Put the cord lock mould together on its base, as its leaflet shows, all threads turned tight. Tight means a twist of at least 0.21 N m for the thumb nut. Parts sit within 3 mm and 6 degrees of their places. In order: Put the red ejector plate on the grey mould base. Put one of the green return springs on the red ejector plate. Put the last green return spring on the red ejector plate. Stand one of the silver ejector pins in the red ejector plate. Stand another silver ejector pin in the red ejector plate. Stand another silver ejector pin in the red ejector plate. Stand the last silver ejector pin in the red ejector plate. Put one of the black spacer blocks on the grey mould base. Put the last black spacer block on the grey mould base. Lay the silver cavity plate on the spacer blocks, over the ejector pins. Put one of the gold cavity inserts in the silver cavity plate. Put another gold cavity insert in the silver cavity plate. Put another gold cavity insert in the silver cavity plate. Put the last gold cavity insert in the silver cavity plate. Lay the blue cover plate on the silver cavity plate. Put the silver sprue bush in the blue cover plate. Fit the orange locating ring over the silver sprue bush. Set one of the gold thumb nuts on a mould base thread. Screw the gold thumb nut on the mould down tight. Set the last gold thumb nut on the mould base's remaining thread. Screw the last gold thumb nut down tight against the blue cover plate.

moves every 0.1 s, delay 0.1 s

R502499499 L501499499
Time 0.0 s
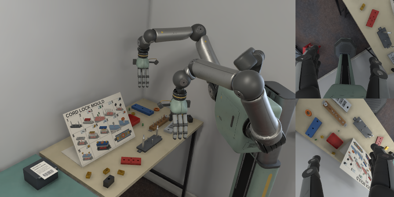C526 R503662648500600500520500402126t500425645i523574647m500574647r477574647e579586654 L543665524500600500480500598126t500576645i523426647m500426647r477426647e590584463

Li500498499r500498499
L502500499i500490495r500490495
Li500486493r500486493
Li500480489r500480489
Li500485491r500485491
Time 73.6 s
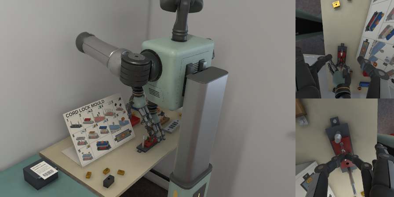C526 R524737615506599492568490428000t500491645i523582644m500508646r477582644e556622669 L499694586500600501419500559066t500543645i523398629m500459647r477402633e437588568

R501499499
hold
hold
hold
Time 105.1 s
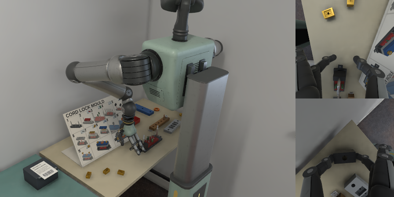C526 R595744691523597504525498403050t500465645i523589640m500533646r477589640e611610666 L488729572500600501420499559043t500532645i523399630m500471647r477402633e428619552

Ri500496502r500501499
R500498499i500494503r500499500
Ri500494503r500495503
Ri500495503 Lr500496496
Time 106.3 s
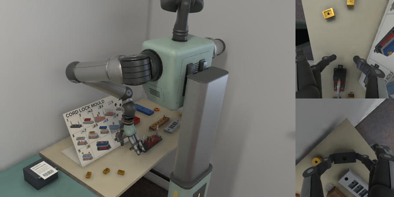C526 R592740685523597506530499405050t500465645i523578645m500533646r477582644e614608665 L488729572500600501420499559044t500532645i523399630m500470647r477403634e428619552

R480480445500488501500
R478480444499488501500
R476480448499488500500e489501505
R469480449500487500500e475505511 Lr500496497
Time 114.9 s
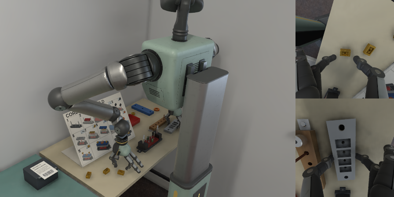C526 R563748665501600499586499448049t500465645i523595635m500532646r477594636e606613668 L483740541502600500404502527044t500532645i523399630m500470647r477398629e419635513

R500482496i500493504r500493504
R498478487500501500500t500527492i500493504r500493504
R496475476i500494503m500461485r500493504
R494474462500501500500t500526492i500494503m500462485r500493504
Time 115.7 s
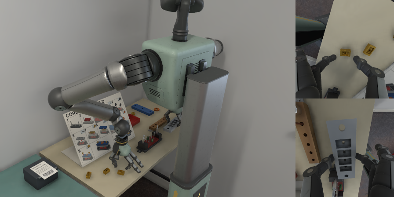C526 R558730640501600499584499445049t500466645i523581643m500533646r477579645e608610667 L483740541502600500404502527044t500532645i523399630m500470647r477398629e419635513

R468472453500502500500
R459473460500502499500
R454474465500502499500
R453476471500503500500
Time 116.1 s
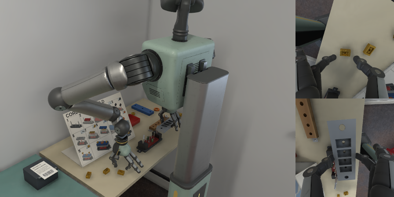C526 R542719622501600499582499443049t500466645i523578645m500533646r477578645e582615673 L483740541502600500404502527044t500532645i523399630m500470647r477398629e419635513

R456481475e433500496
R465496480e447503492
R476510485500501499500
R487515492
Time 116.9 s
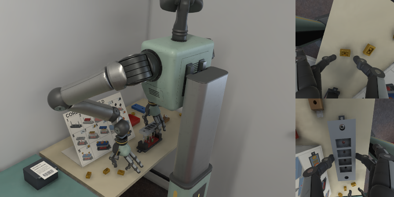C526 R522720611501600499580498440049t500466645i523578645m500533646r477578645e557621669 L483740541502600500404502527044t500532645i523399630m500470647r477398629e419635513

hold
hold
hold
hold
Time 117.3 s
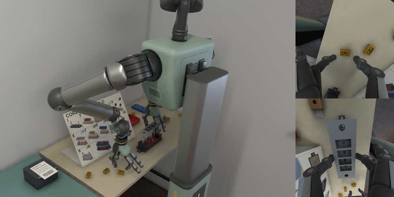C526 R522721612501600499580498440049t500466645i523578645m500533646r477578645e558621669 L483740541502600500404502527044t500532645i523399630m500470647r477398629e419635513

R501499499497500502500
R501500500495500504500
R501503500495500504500
R501507500
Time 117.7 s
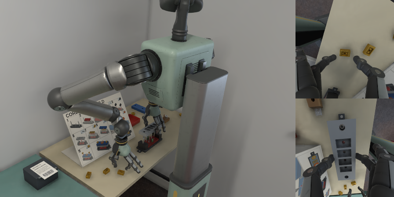C526 R522721612498600495580499441049t500466645i523578645m500533646r477578645e565621670 L483740541502600500404502527044t500532645i523399630m500470647r477398629e419635513

R501513500499500501500
R500518500
R500521499
R501521499
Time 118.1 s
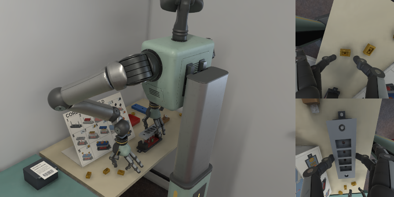C526 R522729612497600493580499441050t500466645i523578645m500533646r477578645e567625669 L483740541502600500404502527044t500532645i523399630m500470647r477398629e419635513

R501517499
R501512499
R501505499
hold
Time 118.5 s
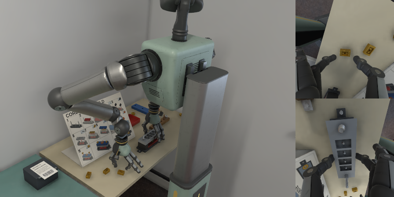C526 R522736612496600493580499441049t500466645i523578645m500533646r477578645e567628668 L483740541502600500404502527044t500532645i523399630m500470647r477398629e419635513

hold
Rt500520495m500471491 L501508500
Rt500507499m500490498 L501516500t500498500m500502500
Rt500499500m500500501 L501517499t500494500m500505500
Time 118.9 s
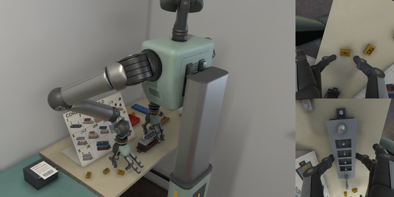C526 R522736612496600493580499441050t500466645i523578645m500533646r477578645e567628668 L483741541502600500404502527044t500532645i523399630m500470647r477398629e420635513

Rm500501500 L501513499
Rt500499500 L501508499t500494500m500505500
L500502500t500494500m500505500
R500499499t500498500m500502500 Lt500499500m500502500
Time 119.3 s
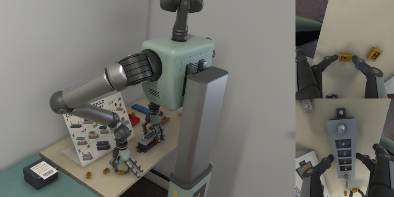C526 R522736612496600493580499441054t500463645i523578645m500535647r477578645e567628668 L483747541502600499404502527034t500527645i523399630m500475647r477398629e421638512

R500498499t500494500i500508496m500506500r500508496 Lt500496499i500500499m500505499r500501501
R500492499t500493500i500516491m500506500r500514492 Lt500494498i500503502m500511497r500505505
R500484500t500502500i500524485m500498500r500524485e497490504 Lt500492497i500506505m500512496r500506505
R497478503m500495500 Lt500491497i500506505m500512496r500506505
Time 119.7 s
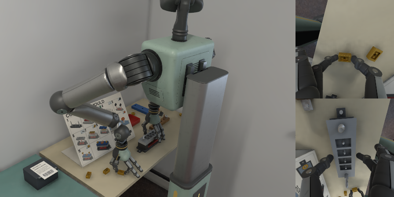C526 R522734612496600493580499440062t500459645i523584642m500539647r477584642e567628668 L483747541502600500404502527030t500525645i523401633m500477647r477398630e421638512

R491477506501500499500t500507500m500495500 Li500505504r500508506
R480484513503500499500m500495500 Lt500492498r500505504
R471491519504500499500t500505500m500495500 Li500503502
R468497520504500498500t500501500m500498500
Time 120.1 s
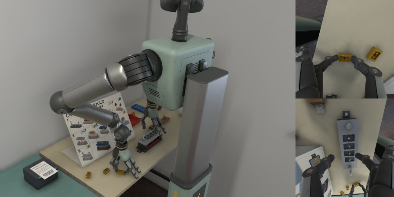C526 R517726615497600495580500441053t500464645i523601631m500535647r477601631e563622670 L483747541502600500404502527029t500524645i523408638m500477646r477410639e421638512

R472501518504500498500t500505500i500500499m500493499r500500499
R481507513t500501500i500502498m500498500r500501498 Li500502501r500501501
R492512506502500500500t500502500i500502498m500497500
R499509501t500501500i500503498m500501500r500502498 Li500503502
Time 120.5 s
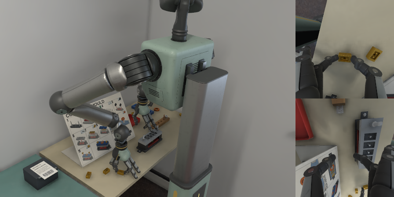C526 R506727624499600499580500440044t500467645i523599632m500529646r477599632e555621668 L483747541502600500404502527029t500524645i523411640m500477646r477410639e421638512

Ri500504496r500502498 Li500504502
R501500499i500503497
Rr500505496
Li500503501
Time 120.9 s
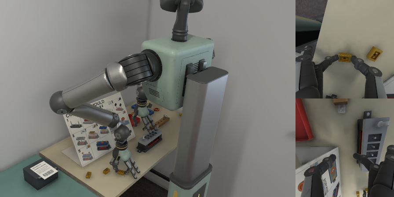C526 R505729624499600501580501441045t500468645i523602630m500530646r477597634e554623668 L483747541502600500404502527029t500524645i523416642m500477646r477413641e421638512

hold
L501499500i500504502
Rr500502498 Li500504502
hold
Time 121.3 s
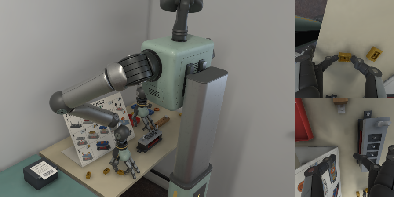C526 R505729624499600501580501441045t500468645i523603629m500530646r477601630e554623668 L483747541502600500404502527029t500524645i523419644m500477646r477413641e421638512

L501500500
Rr500502498
hold
Rr500503497 L501497500
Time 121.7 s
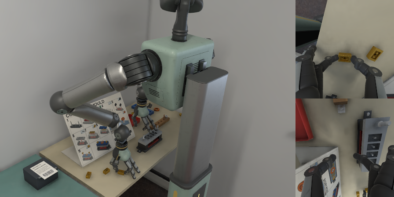C526 R505729624499600501580501441045t500468645i523603629m500530646r477601631e554623668 L483747541502600500404502527029t500524645i523422645m500477646r477413641e421638513

L502494501
L504493506
L509493513
L514491521
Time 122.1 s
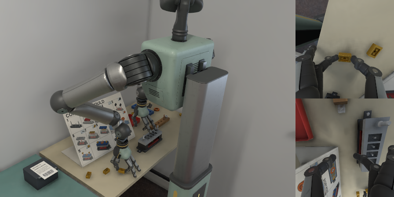C526 R505729624499600501580501441045t500468645i523603629m500530646r477601631e554623668 L485745544502600500404502527029t500524645i523422645m500477646r477413641e422639516

L519489528e510504535
L518490526e511503534
L513493520500500500500e509502524
L508496510
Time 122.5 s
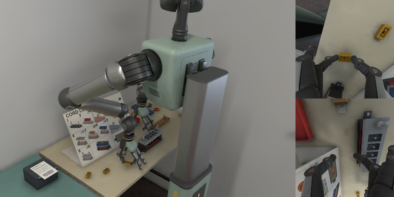C526 R505729624499600500580501441045t500468645i523603629m500530646r477601631e554623667 L492741554502600500404502527029t500524645i523422645m500477646r477413641e426640526

L504497503
L501499499
hold
hold
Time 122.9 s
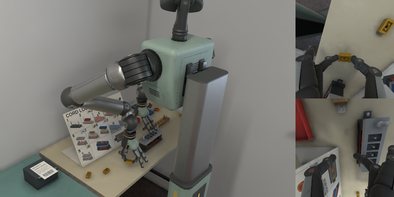C526 R505729624499600501580501441045t500468645i523603629m500530646r477601631e554623667 L493741556502600500404502527029t500524645i523422645m500477646r477413641e428641530

hold
hold
R498499498 L498499498 B499498500
R496499497 L495499497 B498496501
R494499496 L493499497 B497493501
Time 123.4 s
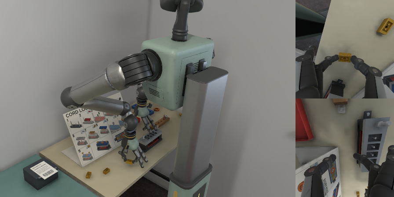C526 R505729624499600501580501441045t500468645i523603629m500530646r477601631e554623668 L493741555503600500404503527029t500524645i523422645m500477646r477413641e428640529

R492499496 L492499496 B495490501
R491500496500501500500 L490499495 B494488502
R491500495 L490499495500501500500 B494488502
R490499495 L489499495 B495488502
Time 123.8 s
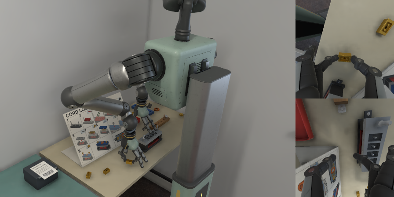C526 R505729624499600500580501440045t500468645i523603629m500530646r477601631e554624668 L493741555503600500404503527029t500524645i523422645m500477646r477413641e430638526

R490499495e489498497 L489500496 B495489502
R491499496 L491500497 B496491501
R494499497 L494499497 B497494501
L497499498
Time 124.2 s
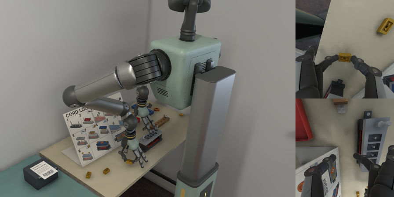C526 R505729624499600500581501441045t500468645i523603629m500530646r477601631e553623668 L493741556503600500404503527029t500524645i523422645m500477646r477413641e431637524

hold
hold
R500500499
hold
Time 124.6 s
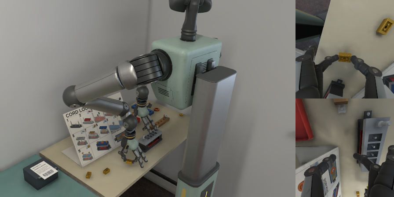C526 R505729624499600500581501441045t500468645i523603629m500530646r477601631e553623668 L492741556503600500404503527029t500524645i523422645m500477646r477413641e431636524

L502499499
hold
hold
hold
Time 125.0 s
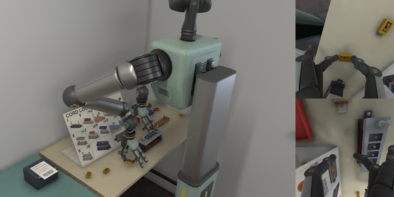C526 R505729624499600500581501441045t500468645i523603629m500530646r477601631e553623668 L493741555503600500404503527029t500524645i523422645m500477646r477413641e431636524

hold
Re500502501 L501498500e498502501
R501498499e500504502 Le497504502
Re500506503 Le496506502
Re499507503 Le496507503
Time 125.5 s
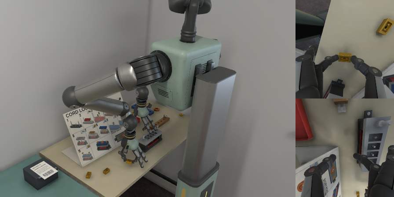C526 R505729624499600500581501441045t500468645i523603629m500530646r477600631e553625669 L493740555503600500404503527029t500524645i523422645m500477646r477413641e431638524

Re499508503 L500499499e495509503
R500499500e499508503 L500499499e496509504
Re499508503 Le496508504
Re499507502 Le497507504
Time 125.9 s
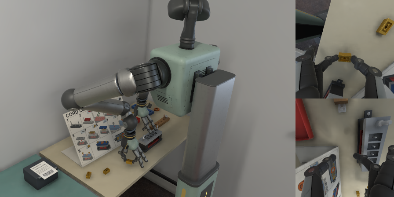C526 R505729624499600500581501441045t500468645i523603629m500530646r477600631e553628670 L493740555503600500404503527029t500524645i523422645m500477646r477413641e429641525

Re499505501 L501500500e498505503
R501500499 Le499504502
L501500499
hold
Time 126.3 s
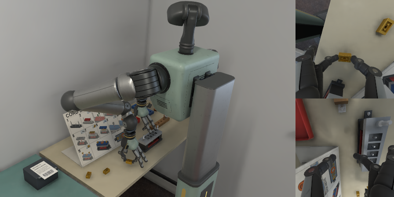C526 R505729624499600500581501441045t500468645i523603629m500530646r477600631e553630671 L493741556503600500404503527029t500524645i523422645m500477646r477413641e429644526

hold
hold
R504494506e502489504 L504495506500501500500
R507487514e507479508 L508490515500503500500
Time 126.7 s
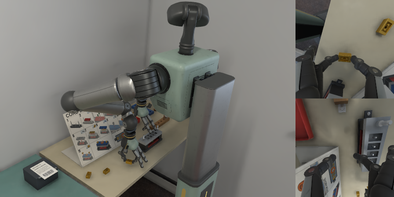C526 R505728625499600501581501441045t500468645i523603629m500530646r477600631e553628672 L493740556503600500404503527029t500524645i523422645m500477646r477413641e429644528

R504481526e514476511 L513481529500506500500e509484544
R498477536 L519474542500509501500e512467566
R484480541 L521471547500510501500e519460568
R471484543 L522469549500510500500e524454561
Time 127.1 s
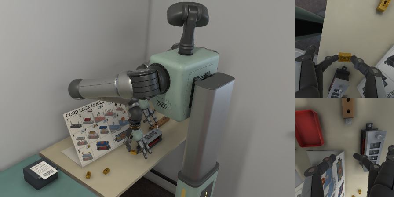C526 R505721637499600501581501441045t500468645i523603629m500530646r477600631e559620675 L500732570502600500407502537029t500524645i523422645m500477646r477413641e433637545

R464487542 L522468549500511500500e526459551
R464487540 L522468548500511500500e530458545
R473490529 L521472543500509500500e529463536
R483492518 L519477540500508500500
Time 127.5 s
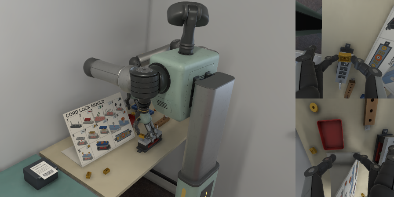C526 R490715657500600500581500441045t500468645i523603629m500530646r477600631e555614674 L511717593502600499415502552029t500524645i523422645m500477646r477413641e449614572

R493496508 L516493532500507500500
R498498501 L511510522500505500500
L505523511501503500500
L501528503e503525499
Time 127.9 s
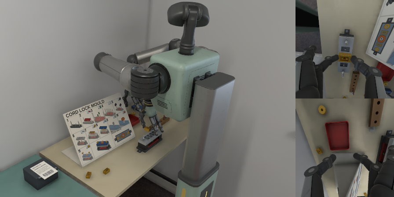C526 R488714660499600500581501441045t500468645i523603629m500530646r477600631e554614674 L516718604501600498419502559029t500524645i523422645m500477646r477413641e456614577

L500523498
L500516497
L500510499
L501506499500500500500
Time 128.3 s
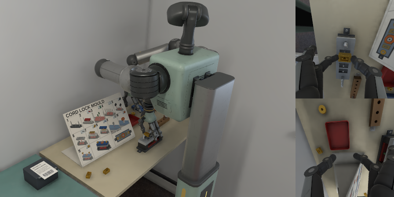C526 R488714659499600500581501441045t500468645i523603629m500530646r477600631e554614674 L516728604501600499419502559029t500524645i523422645m500477646r477413641e457622577

L501502499
hold
hold
hold
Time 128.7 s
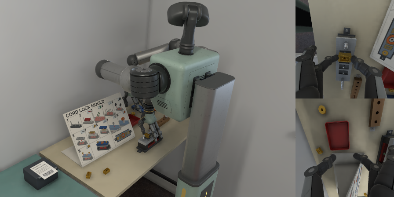C526 R488714660499600500581501441045t500468645i523603629m500530646r477600631e554614674 L516729604501600499419502559029t500524645i523422645m500477646r477413641e458623577

hold
hold
hold
L500499498
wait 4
L499501498499500499500
L499502498
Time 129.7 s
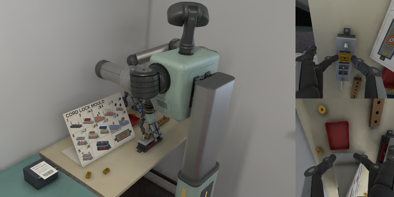C526 R488714659499600500581501441045t500468645i523603629m500530646r477600631e554614674 L516729604501600499419502559029t500524645i523422645m500477646r477413641e457623577

hold
L500501499
L500502499
L500502498
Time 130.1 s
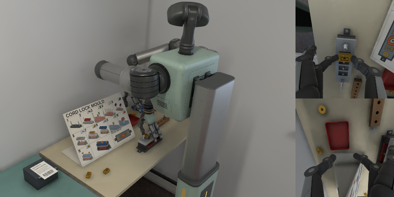C526 R488714659499600500581501441045t500468645i523603629m500530646r477600631e554614674 L516730604502600498419503559029t500524645i523422645m500477646r477413641e457624577

L501502498
L500502498
L500503498
L500503498
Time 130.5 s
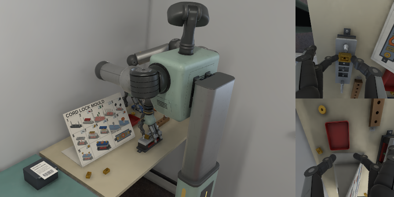C526 R488714659499600500581501441045t500468645i523603629m500530646r477600631e554614674 L516731604502600498419503559029t500524645i523422645m500477646r477413641e457625577

L500503498
L500499499
hold
Lm500513496
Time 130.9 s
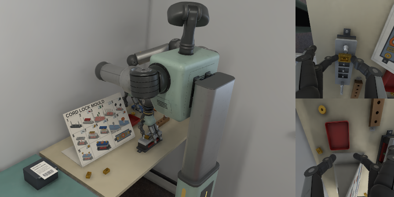C526 R488714659499600500581501441045t500468645i523603629m500530646r477600631e554614674 L516732604502600498419503559029t500524645i523422645m500477646r477413641e457625577

hold
hold
hold
R500490499 Lt500494499m500510497
R500480499 L500498498t500498499m500504499r500499500
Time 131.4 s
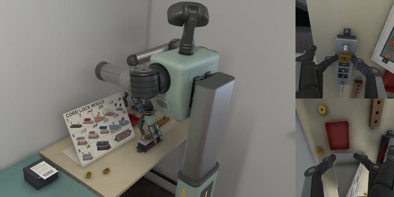C526 R488713659499600500581501441045t500468645i523603629m500530646r477600631e554613674 L516732604502600498419503559029t500524645i523422645m500477646r477413641e457625577

R499467499e499472501 Lt500501500m500499500
R497460499500501500500e495457497
R487457502500503500500e489454492 Lt500501500m500499500
R478459506500505500500e483466488 Lm500499500r500501501
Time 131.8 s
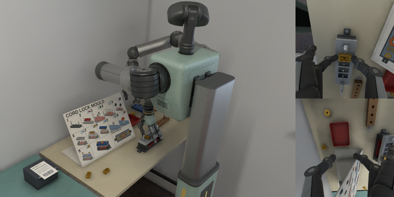C526 R486698660499600500579501439045t500468645i523603629m500530646r477600631e553598673 L516732604502600498419503559032t500526645i523422645m500476647r477412641e457625576

R466463511501509502500 Lt500503500m500497500r500502501
R461469513500515503500e475484484 L500499499t500505500i500493496m500496500r500496498
R463474512500524504500e479485485 L500495499i500486492m500496500r500491493
R468476510500533507500 L499490498500501500500t500501500i500483490m500499500r500489492
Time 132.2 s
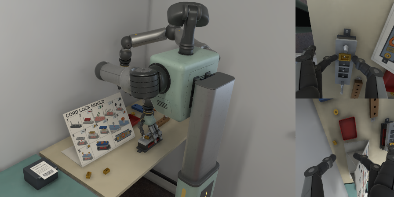C526 R472685666496600501567504426045t500468645i523603629m500530646r477600631e546591669 L516731604502600498419503559038t500529645i523419644m500473647r477412640e457625576

R474481507498539508500 L495492493500503500500t500502500i500487491m500498500r500490492
R478483507497542509500 L490496487501505500500t500502500i500489491r500492494
R479485507496541509500 L479501477501509500500i500492494r500494495
R480487506495539509500 L469504468500512500500m500499500
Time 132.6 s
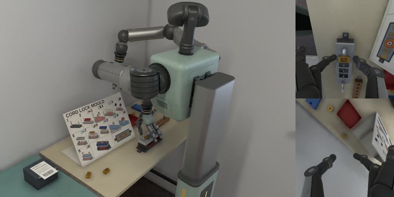C526 R461677670485599503514505401045t500468645i523603629m500530646r477600631e543590667 L512729600502600498423503564042t500531645i523402633m500471647r477400631e454623575

R482496504495533508500 L464505461500514500500i500497498
R487509502496525506500 L463505459500516500500
R493523501498515503500e496516500 L462505459500516500500e469490464
R499535500499506502500e495519500 L461506459500516500500e470489461
